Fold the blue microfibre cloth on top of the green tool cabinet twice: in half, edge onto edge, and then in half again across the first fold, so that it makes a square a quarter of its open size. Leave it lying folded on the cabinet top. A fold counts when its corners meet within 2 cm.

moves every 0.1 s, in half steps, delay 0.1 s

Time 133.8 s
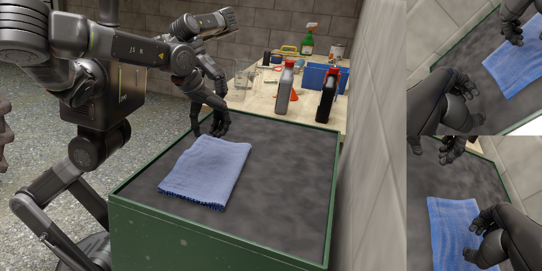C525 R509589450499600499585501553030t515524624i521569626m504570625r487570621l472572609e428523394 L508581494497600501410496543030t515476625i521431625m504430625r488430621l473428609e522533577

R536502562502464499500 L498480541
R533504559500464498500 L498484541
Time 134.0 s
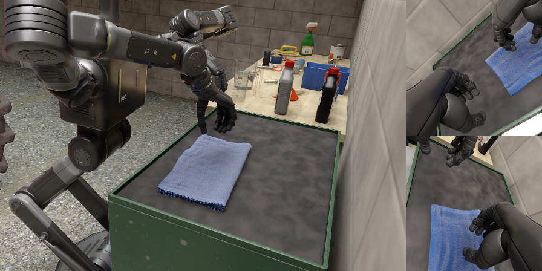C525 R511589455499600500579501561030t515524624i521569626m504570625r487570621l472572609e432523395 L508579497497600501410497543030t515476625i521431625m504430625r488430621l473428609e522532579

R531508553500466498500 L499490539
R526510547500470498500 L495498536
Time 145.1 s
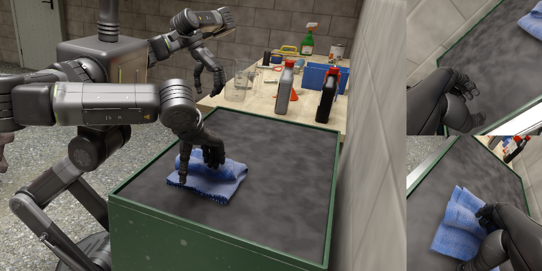C525 R501600417501600500554499584089t515496625i520603623m504597626r487597621l472598606e414552382 L508580506497600501410496543030t515476625i521431625m504430625r488430621l473428609e521534588

hold
Ri500497501
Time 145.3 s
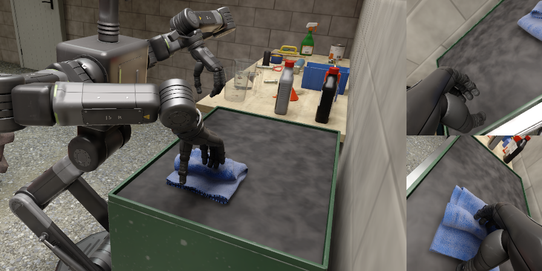C525 R501600417501600501554499584086t515496625i521598625m504597626r487597621l472598606e414552382 L508580506497600501410496543030t515476625i521431625m504430625r488430621l473428609e521534588

R499498498
R495498486i500499500
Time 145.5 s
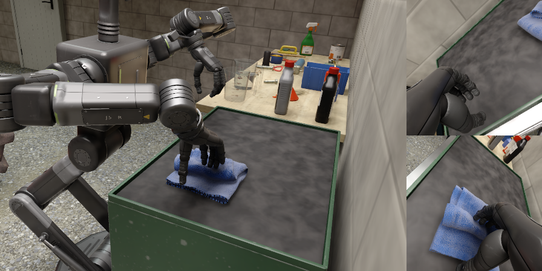C525 R501600417501600500554499584086t515496625i521598625m504597626r487597621l472598606e414552382 L508580506497600501410496543030t515476625i521431625m504430625r488430621l473428609e521534588

R490498473
R486498464m500499500
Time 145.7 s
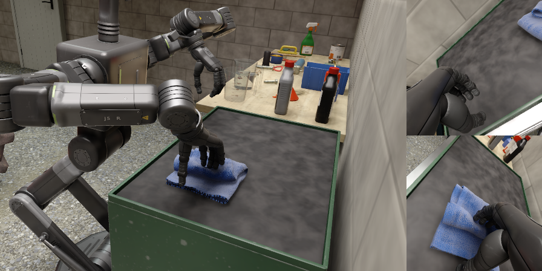C525 R500600414501600501554499584086t515496625i521597625m504598626r487597621l472598606e413553382 L508580506497600501410496543030t515476625i521431625m504430625r488430621l473428609e521534588

R484492457
R481484452
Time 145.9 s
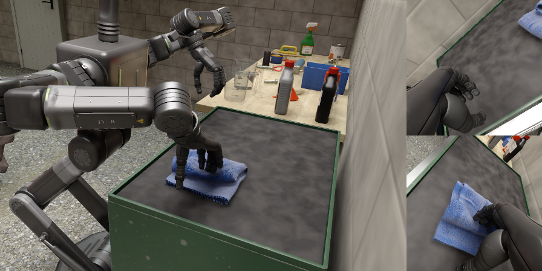C525 R498600410501600501554499584085t515496625i521597625m504597626r487597621l472598606e411554382 L508580506497600501410496543030t515476625i521431625m504430625r488430621l473428609e521534588

R482470457500506500500
R486452472500516500500
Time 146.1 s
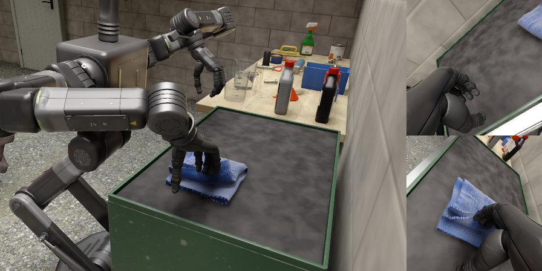C525 R497599406501600501554499584085t515496625i521597625m504597626r487597621l472598606e410554382 L508580506497600501410496543030t515476625i521431625m504430625r488430621l473428609e521534588

R489430487500526502500
R489412493500532502500
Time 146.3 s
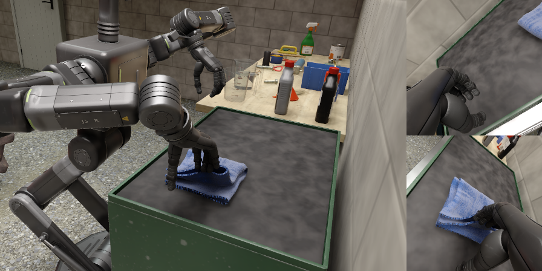C525 R495592403501600501562499578085t515496625i521597625m504597626r487597621l472598606e407555382 L508580506497600501410496543030t515476625i521431625m504430625r488430621l473428609e521534588

R479410493498534500500
R465420490498534500500
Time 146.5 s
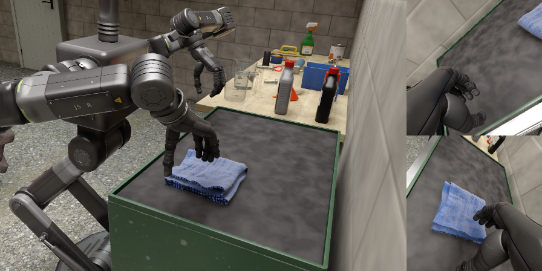C525 R494582402501600501571499571085t515496625i521597625m504597626r487597621l472598606e405555382 L508580506497600501410496543030t515476625i521431625m504430625r488430621l473428609e521534588

R452446486500530500500
R443474482500526500500
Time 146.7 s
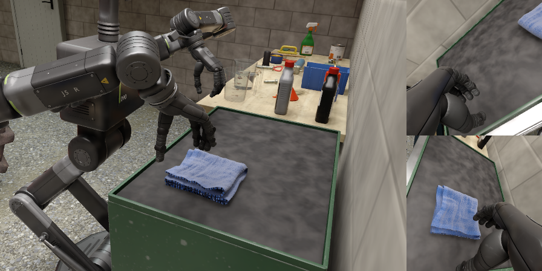C525 R489576400501600500578499562085t515496625i521597625m504597626r487597621l472598606e401558382 L508580506497600501410496543030t515476625i521431625m504430625r488430621l473428609e521534588

R443496482500518502500
R448508485500512502500
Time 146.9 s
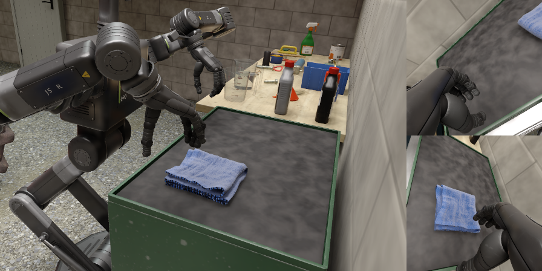C525 R485576399501600500582499557085t515496625i521597625m504597626r487597621l472598606e399561383 L508580506497600501410496543030t515476625i521431625m504430625r488430621l473428609e521534588

R465508492500508502500
R483504496500504500500
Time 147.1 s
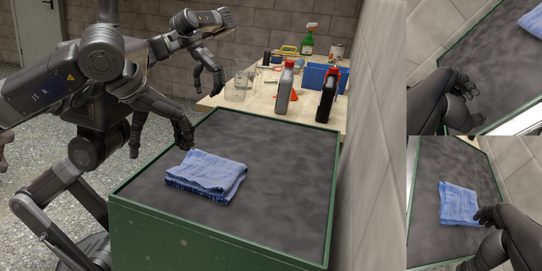C525 R480577397501600500584499554085t515496625i521597625m504597626r487597621l472598606e396566383 L508580506497600501410496543030t515476625i521431625m504430625r488430621l473428609e521534588

hold
R501498502
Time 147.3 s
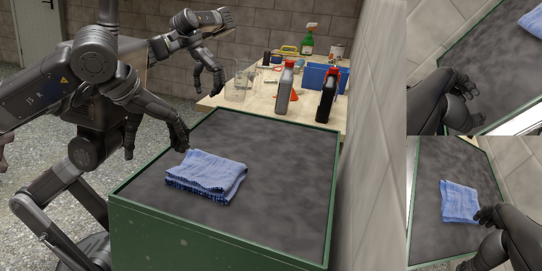C525 R478577397501600500585499553085t515496625i521597625m504597626r487597621l472598606e394569384 L508580506497600501410496543030t515476625i521431625m504430625r488430621l473428609e521534588

hold
hold
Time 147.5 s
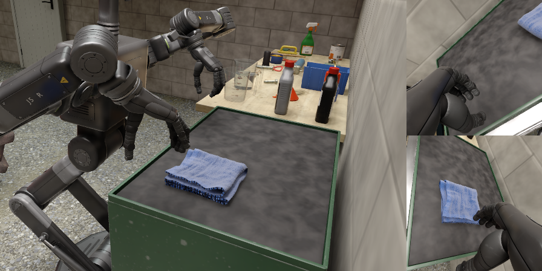C525 R479577397501600500585499553085t515496625i521597625m504597626r487597621l472598606e394569384 L508580506497600501410496543030t515476625i521431625m504430625r488430621l473428609e521534588

hold
hold
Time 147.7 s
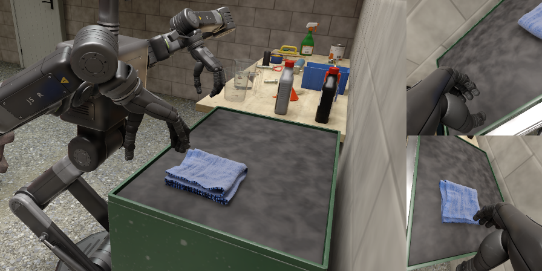C525 R479577397501600500584499553085t515496625i521597625m504597626r487597621l472598606e394569384 L508580506497600501410496543030t515476625i521431625m504430625r488430621l473428609e521534588

hold
hold
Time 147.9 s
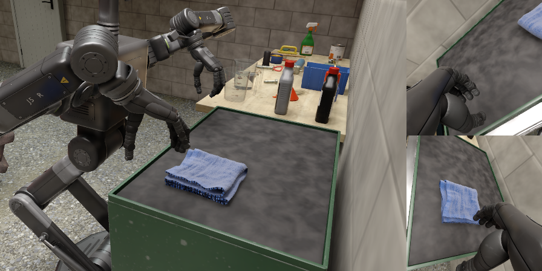C525 R479577397501600500584499553085t515496625i521597625m504597626r487597621l472598606e394569384 L508580506497600501410496543030t515476625i521431625m504430625r488430621l473428609e521534588

hold
hold
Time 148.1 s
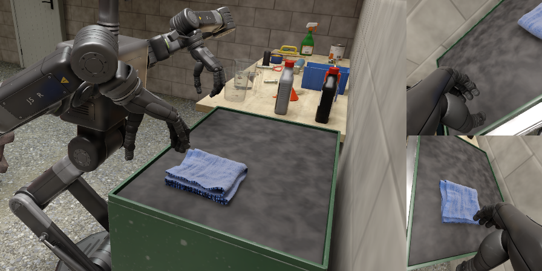C525 R479577397501600500584499553085t515496625i521597625m504597626r487597621l472598606e394569384 L508580506497600501410496543030t515476625i521431625m504430625r488430621l473428609e521534588

done
